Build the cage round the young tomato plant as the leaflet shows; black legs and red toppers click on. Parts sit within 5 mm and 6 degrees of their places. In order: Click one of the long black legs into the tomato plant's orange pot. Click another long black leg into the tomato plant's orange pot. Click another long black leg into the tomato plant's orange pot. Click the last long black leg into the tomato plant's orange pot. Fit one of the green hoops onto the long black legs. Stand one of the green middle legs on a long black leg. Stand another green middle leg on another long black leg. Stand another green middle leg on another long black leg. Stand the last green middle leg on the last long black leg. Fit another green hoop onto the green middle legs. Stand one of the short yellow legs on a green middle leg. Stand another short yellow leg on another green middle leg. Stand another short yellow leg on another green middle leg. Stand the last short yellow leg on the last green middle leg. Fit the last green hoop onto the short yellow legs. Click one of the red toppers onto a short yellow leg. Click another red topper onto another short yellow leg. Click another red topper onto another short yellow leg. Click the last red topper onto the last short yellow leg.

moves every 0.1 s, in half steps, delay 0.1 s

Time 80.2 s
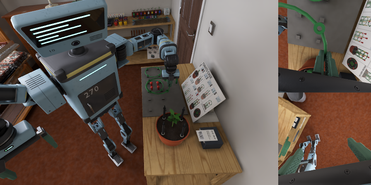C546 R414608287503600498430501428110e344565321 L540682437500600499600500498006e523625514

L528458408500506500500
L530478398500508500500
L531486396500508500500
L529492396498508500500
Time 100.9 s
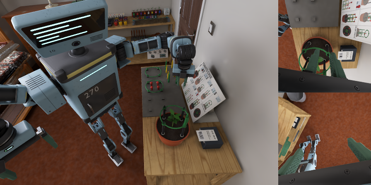C546 R414608287503600498430501428110e344565321 L550653411501600499597499475026e536618488

L498520604
L498524604
L500526604
L500528604
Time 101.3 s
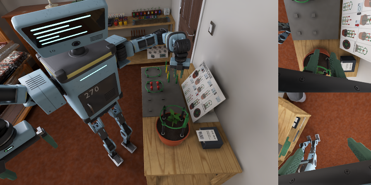C546 R414608287503600498430501428110e344565321 L550657434501600500597499475026e527621509

L500530602
L500534602
L498536600
L498538600e429508564
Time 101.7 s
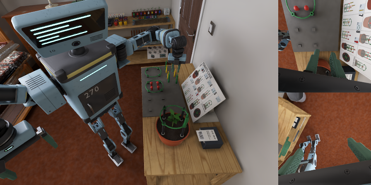C546 R414608287503600498430501428110e344565321 L551663454500600500597500475026e517622523

L500538600
L500536600
L500538600
L498538598
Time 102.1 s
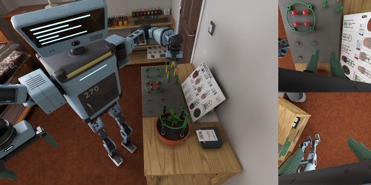C546 R414608287503600498430501428110e344565321 L551673479500600500597500475026e497623538

L498538600
L500536602e442502525
L500538600e448506520
L500538598e455504516
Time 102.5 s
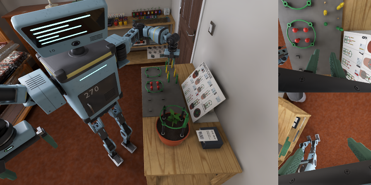C546 R414608287503600498430501428110e344565321 L551680498500600500597500475026e487623543

L500538600e461502513
L498536600500498500500e467502509
L498538600e473504506
L500538600500500500500e482506505
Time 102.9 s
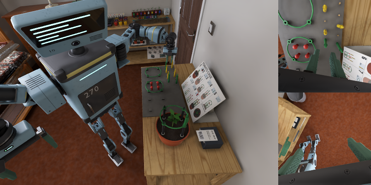C546 R414608287503600498430501428110e344565321 L551688520500600500597500476026e479624546

L500538600e488510503
L498536598e494512502
L498538596e502512498
L501540588e508514497
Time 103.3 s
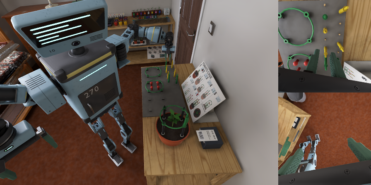C546 R414608287503600498430501428110e344565321 L552697542500600500597500476026e476626546

L500540574e512516497
L499538558
L499534538
L500528520
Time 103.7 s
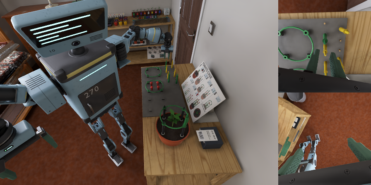C546 R414607287503600498431501428110e343565321 L552705559500600500597500476026e478629546

L502516506
hold
hold
L500500500
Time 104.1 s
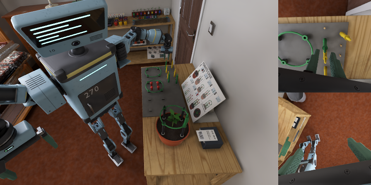C546 R414608287503600498430501428110e344565321 L552709562500600500597500476026e480630545

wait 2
L500498500
L498494500
L498492502
hold
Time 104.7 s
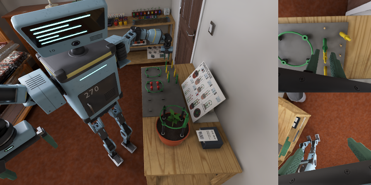C546 R414608287503600498430501428110e344565321 L552709562500600500597500476026e480630545

hold
hold
L500512500
L502526498
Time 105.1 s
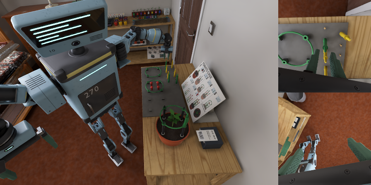C546 R414608287503600498430501428110e344565321 L552708562500600500597500476026e480630545

L502536498
L502536500
L500530500e506518497
L500522500
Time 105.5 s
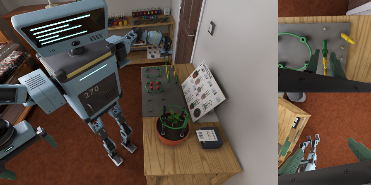C546 R414608287503600498430501428110e344565321 L552716562500600500597500476026e482632544

L500516500
L500510500
hold
hold
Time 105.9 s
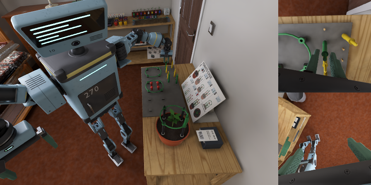C546 R414608287503600498430501428110e344565321 L552719562500600500597500476026e483634544

L500500500500500500474
hold
hold
hold
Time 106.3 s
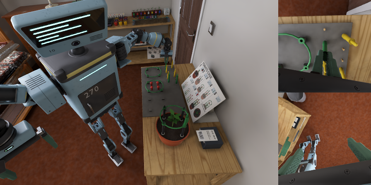C546 R414608287503600498430501428110e344565321 L552719562500600500597500476007e483634544

L500496500
L500476500
L500454500
L500426500
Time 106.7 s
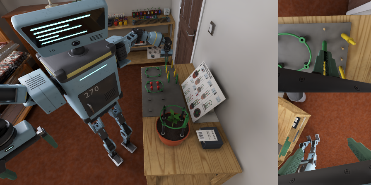C546 R414608287503600498430501428110e344565321 L552715562500600500597500476006e482633544

L500406498e479470508
L503394492e481470507
L507392485e488468503
L515400467e498470502
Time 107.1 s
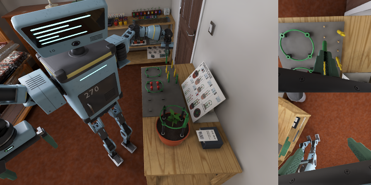C546 R414608287503600498430501428110e344565321 L553695560500600500597500476006e478627546

L522414446e508474499
L530440424e520482496
L536468407e531492490
L531484396e529498490
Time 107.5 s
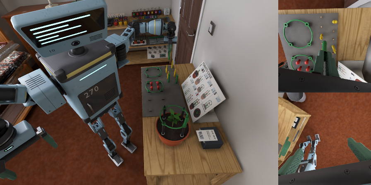C546 R414608287503600498430501428110e344565321 L557679547500600500597500476006e479621546

L519488391e525498492
L507486390e521498494
L499486392e521500494
L491484391e523500492
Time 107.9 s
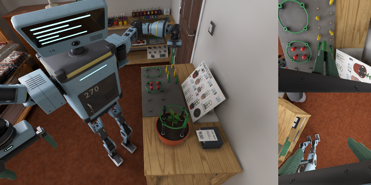C546 R414608287503600498431501428110e344565321 L560675523500600500597500476007e485620544

L487482393e525500490
L483480392e529500488
L481480394e533502485
L479478394e540502481
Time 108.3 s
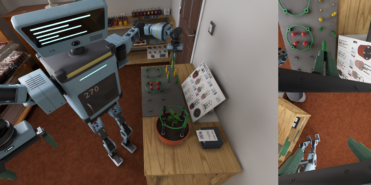C546 R414608287503600498430501428110e344565321 L557671500500600500597500476007e490620542

L477478394e544502477
L475476394e548502474
L474480396e557504467
L474478396
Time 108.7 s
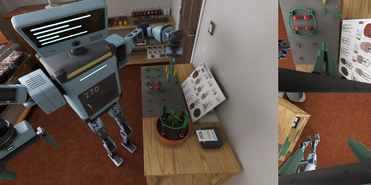C546 R414608287503600498430501428110e344565321 L551667477500600500597500476007e500621536

L474478396
L475480394
L477478394
L477478394
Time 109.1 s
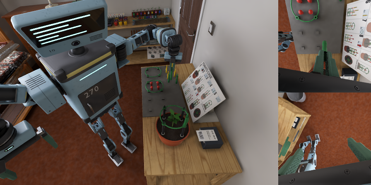C546 R414608287503600498430501428110e344565321 L545662454500600500597500476007e514621526

L474478396
L474478396
L474478396
L475478394e550490400
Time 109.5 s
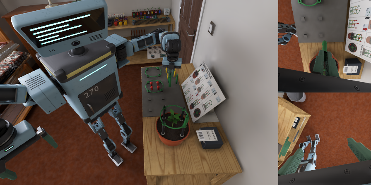C546 R414608287503600498430501428110e344565321 L539657431500600500597500476007e528622508

L475478394e543484397
L474476396
L474478396
L474478396e517470395
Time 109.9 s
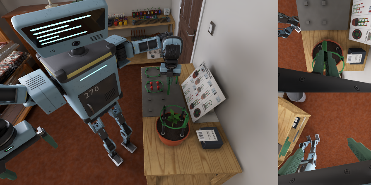C546 R414608287503600498430501428110e344565321 L532651405500600500597500476007e538619479

R500500500 L474480396e506460398
L475478394e498454400
L475480394e490460399
L476490398e486476401
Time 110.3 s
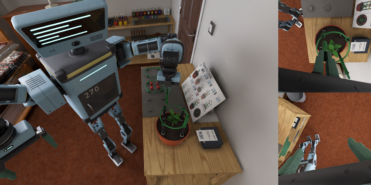C546 R414608287503600498430501428110e344565321 L526647385500600500597500476007e539612462

L478496404
L480514420
L485528439
L493534465
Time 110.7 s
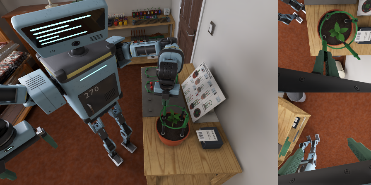C546 R414608287503600498430501428110e344565321 L521648365500600500597501476007e535609442

L497532488
L500518498
L500506500
hold
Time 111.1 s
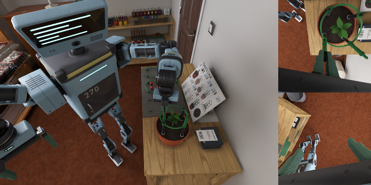C546 R414608287503600498430501428110e344565321 L520654362500600500597500476007e534611438

L500500500
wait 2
L502502500
L502506498
hold
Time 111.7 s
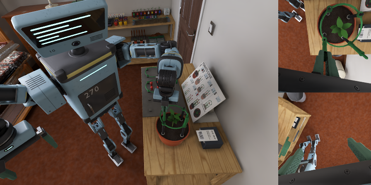C546 R414608287503600498430501428110e344565321 L521654362500600500597500476007e534612438

hold
L500500500
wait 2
L500502500
L500508500
L498510502
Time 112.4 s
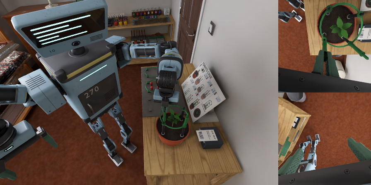C546 R414608287503600498430501428110e344565321 L521655362500600500597500476007e534612438

L498510502
L500510500
L500510500
L500510500
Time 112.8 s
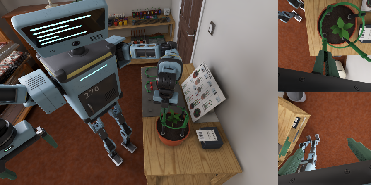C546 R414608287503600498430501428110e344565321 L520657362500600500597500476007e534613438

L500510500
L500510500
L500510500
L500510500
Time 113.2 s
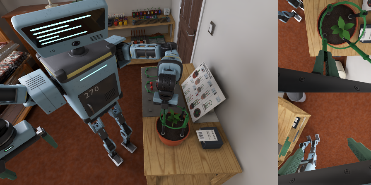C546 R414608287503600498430501428110e344565321 L520659362500600500597500476007e534614438

L500510500
L500508500
L500508500
L500510500
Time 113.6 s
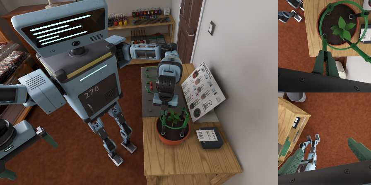C546 R414608287503600498430501428110e344565321 L520661362500600500597500476007e534615438

L500510500
L500506500
hold
hold
L500502500500500500515
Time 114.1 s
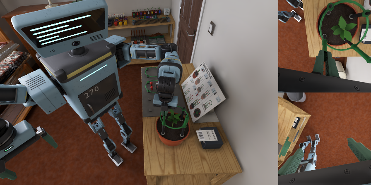C546 R414608287503600498430501428110e344565321 L520663362500600500597500476007e535616438

hold
hold
hold
hold
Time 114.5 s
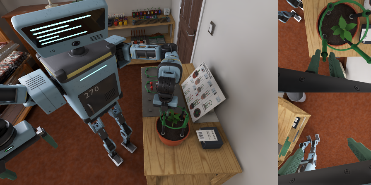C546 R414608287503600498430501428110e344565321 L520663362500600500597500476022e535616438

hold
L502488500
L502468500
L503450512
L509442535
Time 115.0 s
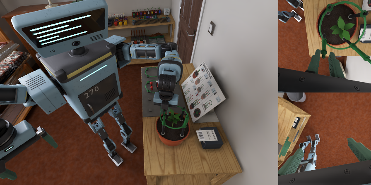C546 R414608287503600498430501428110e344565321 L521658362500600500597500476022e534615438

L519452564
L527472586
L532492599502500500504
L534502601
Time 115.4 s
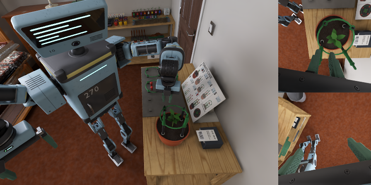C546 R414608287503600498431501428110e344565321 L527650380500600500597500476024e538612455

L532510599e504508603
L532514599
L530520599
L530526599
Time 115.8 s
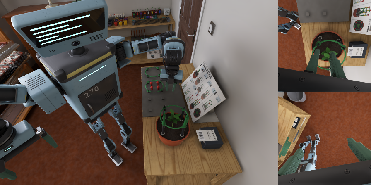C546 R414608287503600498430501428110e344565321 L533652399500600500597500476026e539613472

L532530597
L532534595
L530536595500500500500
L528540595
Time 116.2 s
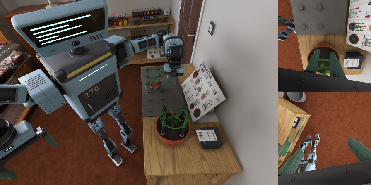C546 R414608287503600498430501428110e344565321 L541659420500600500597500476026e534619493

L529542593
L529544591
L529546591
L529548591
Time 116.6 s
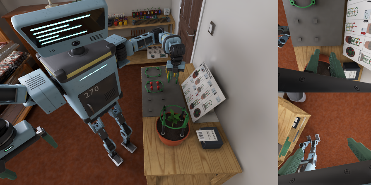C546 R414608287503600498430501428110e344565321 L547669440500600500597500476026e525622512

L529546589
L529546589
L531548591
L529548591e457506539
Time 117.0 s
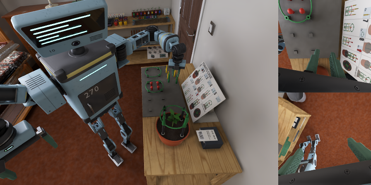C546 R414608287503600498430501428110e344565321 L554679460500600500597500476026e515623525

L529548591
L529546589
L529548591
L529548591
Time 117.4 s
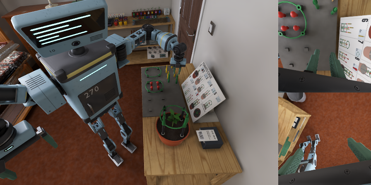C546 R414608287503600498430501428110e344565321 L561690480500600500597500476026e506623532

L527548586
L527548582
L524546570e494506503
L520544556
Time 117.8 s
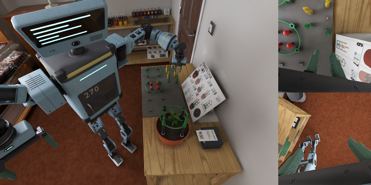C546 R414608287503600498430501428110e344565321 L567700498500600500597500476026e503623535

L513538539
L506532523
L503522508
L502510502
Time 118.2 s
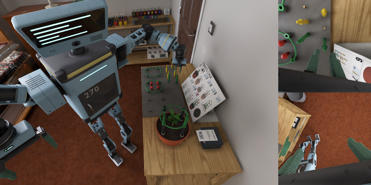C546 R414608287503600498430501428110e344565321 L570708505500600500597500476026e504624534

hold
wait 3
L498500500
L496498502
hold
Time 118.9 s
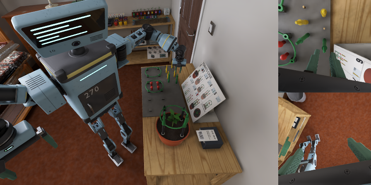C546 R414608287503600498430501428110e344565321 L570709506500600500597500476026e504624534

L498498502
L500498500
hold
L502502498
